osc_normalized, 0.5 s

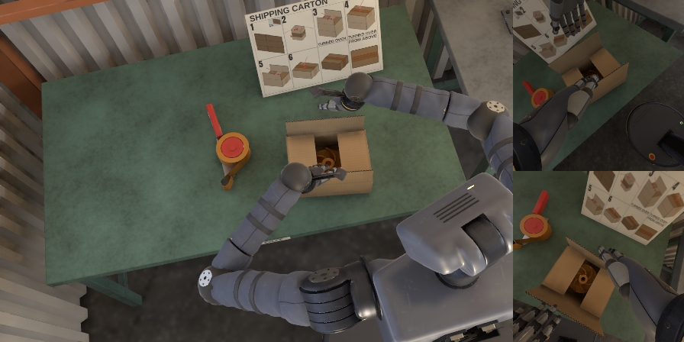R 559 51 254, -46 28 -84, 85 -13 -50, 29, tips 56 104 75, 26 143 97, 4 153 102, -18 145 97, -40 123 85. L 382 147 244, -43 -9 -90, -87 31 39, 30, tips 55 -104 74, 27 -143 97, 5 -154 102, -18 -145 97, -40 -123 85. Base. Camera -93 280 1674, 39 1 -92, -26 -96 -12

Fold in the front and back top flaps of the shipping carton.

[0.033, 0.004, -0.094, -0.243, -0.060, 0.441, 0.38, 0.000, 0.000, 0.000, 0.000, 0.000, 0.000, 0.000, 0.000, 0.000, 0.000, 0.000, 0.000, 0.000, 0.000, 0.000, -0.195, 0.045, -0.103, 0.209, -0.210, -0.426, 0.38, 0.000, 0.000, 0.000, 0.000, 0.000, 0.000, 0.000, 0.000, 0.000, 0.000, 0.000, 0.000, 0.000, 0.000, 0.000, 0.000, 0.000, 0.000]
